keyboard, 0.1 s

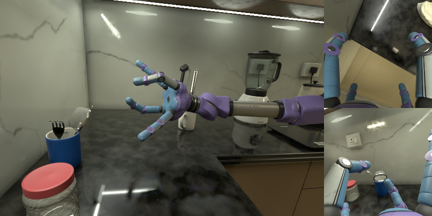R -75 89 473, -93 -20 -32, -35 79 51, 60, tips 0 -40 179, 146 0 158, 0 40 179, -146 0 158. L -95 71 -148, 0 100 0, 8 0 100, 195, tips 0 110 179, 110 0 179, 0 -110 179, -110 0 179. Camera 1083, 1 27 96, 100 -5 0

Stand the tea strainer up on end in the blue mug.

esc
